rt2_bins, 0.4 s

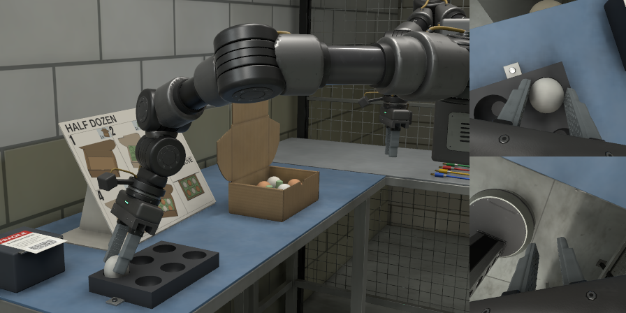R 375 -253 980, 3 2 -100, 63 -78 0, 25. L 544 615 902, 18 40 -90, 91 -42 0, 44. Base. Camera -229 1340 1308, 57 -80 -20, -82 -58 0

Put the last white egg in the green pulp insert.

0 128 128 128 128 128 128 197 128 128 158 128 128 128 161 128 128 128
